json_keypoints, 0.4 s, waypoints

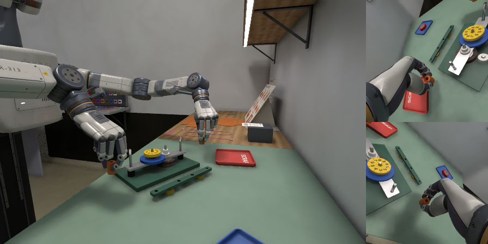R 509 -171 916, 0 0 -100, 99 -11 0, 13, tips 15 31 124, 24 59 125, 6 58 125, -10 43 56, -22 42 51. L 701 125 912, 0 0 -100, -41 91 0, 13, tips 15 -32 124, 24 -59 125, 6 -60 124, -10 -43 56, -22 -42 51. Base. Camera 781 -603 1121, -20 96 -20, 98 20 0
{"right": {"points": [508.7, -171.6, 1036.0, 492.5, -169.5, 916.0, 524.9, -173.0, 916.0], "thumb": [15.1, 31.2, 124.4], "index": [23.8, 59.3, 125.5], "middle": [5.5, 58.2, 125.4], "ring": [-10.0, 42.6, 56.0], "little": [-21.9, 41.6, 51.1]}, "left": {"points": [701.5, 125.3, 1031.5, 694.6, 139.8, 911.4, 708.2, 109.6, 911.6], "thumb": [15.0, -31.5, 124.1], "index": [23.6, -59.1, 125.3], "middle": [6.4, -60.1, 124.5], "ring": [-10.4, -42.7, 56.0], "little": [-21.8, -41.7, 51.2]}, "base": [0.0, 0.0, 0.000]}

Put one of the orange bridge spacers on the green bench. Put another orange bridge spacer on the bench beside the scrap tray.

{"right": {"points": [508.0, -182.1, 974.4, 498.2, -180.7, 854.4, 518.0, -182.9, 854.4], "thumb": [16.2, 45.6, 119.6], "index": [22.2, 50.7, 122.6], "middle": [5.4, 51.2, 122.0], "ring": [-10.1, 42.8, 55.9], "little": [-21.4, 41.1, 51.5]}, "left": {"points": [707.7, 129.2, 974.3, 704.0, 138.0, 854.3, 712.3, 119.8, 854.4], "thumb": [17.0, -45.6, 120.1], "index": [22.6, -52.3, 123.3], "middle": [6.1, -54.9, 122.3], "ring": [-10.6, -42.5, 56.0], "little": [-21.2, -40.9, 51.5]}, "base": [0.0, -0.1, 0.000]}
